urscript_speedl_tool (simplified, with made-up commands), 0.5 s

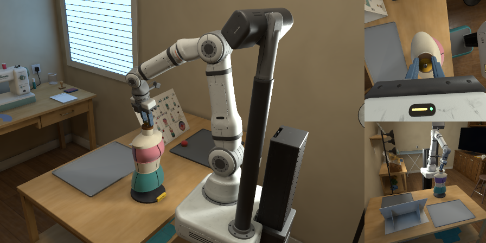R -129 595 1273, 18 96 20, 74 0 -67, 29. Base. Camera 977, 2 42 91, 100 -4 0

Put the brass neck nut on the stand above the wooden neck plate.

speedl(in_tool([-0.004, 0.007, -0.001, -0.52, 0.00, 1.88]), a=5)
rq_move(255)
set_base([0.000, 0.000, 0.000])
